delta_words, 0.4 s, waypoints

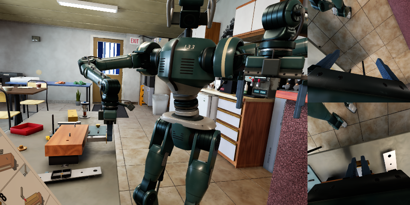R -164 283 725, 0 100 1, 24 1 -97, 14. L 277 72 438, 0 100 0, 79 0 -62, 110. Base. Camera 373, 1 17 99, 100 -7 0

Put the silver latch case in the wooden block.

R left 10 down 25 near 2 tipnear 1 close 14 L right 0 B500500500
